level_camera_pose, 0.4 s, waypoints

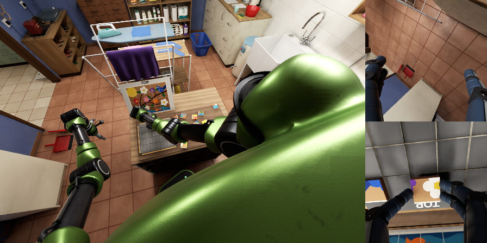R -226 895 447, 1 100 0, -97 1 -23, 43, tips 0 -30 145, 12 30 147, -12 30 147. L -590 774 357, -29 88 38, 53 48 -70, 126, tips 0 75 145, 12 -74 147, -12 -74 147. Base. Head -37 61. Camera 955, 0 88 48, 100 0 0
R444724362501600500403501477043t500500500i500500500m500500500 L352693339471588538553548430126t500500500i500500500m500500500 B500500500 E500500

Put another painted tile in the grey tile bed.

R444727362501600500403501477028t500508498i500493499m500492499 L352693339471588538552548430126
